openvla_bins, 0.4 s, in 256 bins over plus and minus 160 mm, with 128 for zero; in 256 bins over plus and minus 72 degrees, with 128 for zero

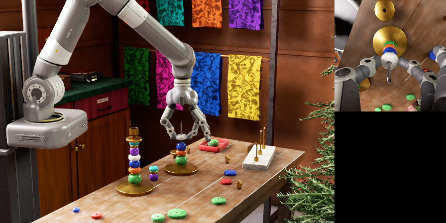R 52 81 1962, 0 97 23, 100 1 -6, 33, tips 0 -31 175, 30 95 176, 0 26 177, -30 95 176. Camera 669, 0 -97 -23

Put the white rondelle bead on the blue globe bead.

128 138 130 128 128 128 30 128 128 128 128 128 128 128 128 128 128 128 128
